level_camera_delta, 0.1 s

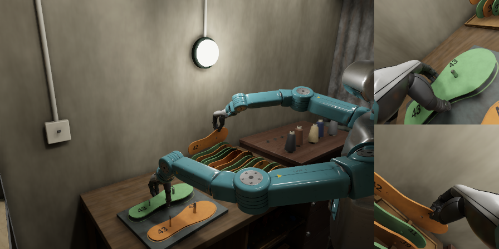R 166 442 1317, -5 98 21, -58 -20 79, 0, tips 14 40 124, 23 53 126, 6 54 125. L -96 571 868, 3 100 4, 64 1 -77, 66, tips 16 -5 124, 24 -88 125, 6 -84 125. Base. Camera 614, 0 30 95, 100 0 0

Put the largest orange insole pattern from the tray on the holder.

R501463475491509501501t503516494i498490496m499493497 L500509500500500500501t500501500i500499500m500499500 B500500500
